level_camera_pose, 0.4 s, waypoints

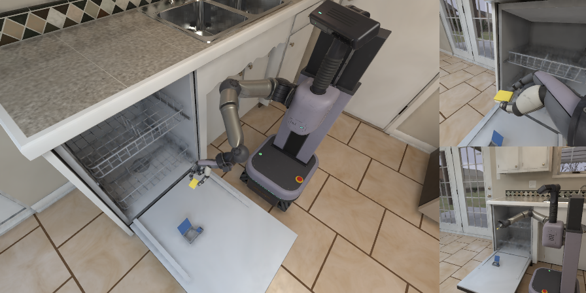R -63 701 386, -44 69 -57, -84 -10 53, 13, tips 13 21 104, 13 56 105, 5 37 56, -9 35 49. Camera 1361, 3 78 62, 100 -4 0
R484675346456569443416490553013t500500500i500500500m500500500r500500500

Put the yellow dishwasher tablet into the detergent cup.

R484701346456569443416490553000t500504498i500496499
